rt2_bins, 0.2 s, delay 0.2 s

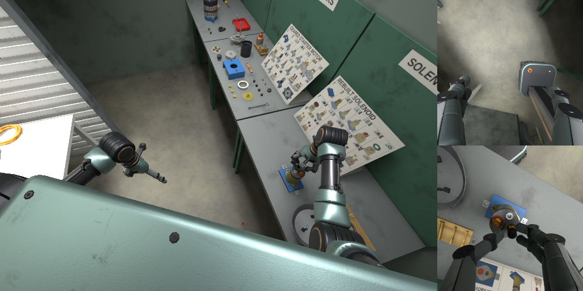R 514 -250 939, 2 2 -100, 52 86 3, 19, tips 0 -18 146, 12 18 147, -12 18 147. L 293 359 979, 0 0 -100, 0 -100 0, 126, tips 0 75 145, 12 -74 147, -12 -74 147. Base. Camera 118 18 1660, 49 12 -86, 25 -97 0

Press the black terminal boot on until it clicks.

0 128 128 128 128 128 128 237 128 130 128 128 126 128 128 126 128 128 128 128 128 128 128 0 128 128 128 128 128 128 128 128 128 128 128 128
